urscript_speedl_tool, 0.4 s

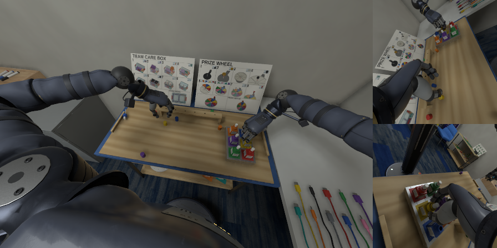R 312 526 316, 0 100 0, -88 0 -48, 28, tips 15 25 124, 24 68 126, 7 68 125, -10 40 66, -22 40 59. L -109 434 385, 0 100 0, -98 0 -21, 34, tips 15 -22 125, 23 -71 125, 6 -71 126, -10 -40 66, -22 -39 60. Base. Head 23 53. Camera 625, 0 79 61, 100 0 0

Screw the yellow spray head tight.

speedl(in_tool([0.001, -0.001, 0.001, -0.02, 0.00, 0.15]), a=5) # right
rq_move(242) # right
set_thumb([0.003, 0.028, -0.008]) # right
set_index([-0.002, -0.013, -0.004]) # right
set_middle([0.001, -0.013, -0.005]) # right
set_ring([0.000, 0.002, -0.003]) # right
set_little([0.002, 0.000, -0.003]) # right
speedl(in_tool([0.000, 0.000, 0.000, 0.00, 0.00, 0.00]), a=5) # left
rq_move(164) # left
set_thumb([0.000, 0.000, 0.000]) # left
set_index([0.000, 0.000, 0.000]) # left
set_middle([0.000, 0.000, 0.000]) # left
set_ring([0.000, 0.000, 0.000]) # left
set_little([0.000, 0.000, 0.000]) # left
set_base([0.000, 0.000, 0.000])
set_head([0.00, 0.00])
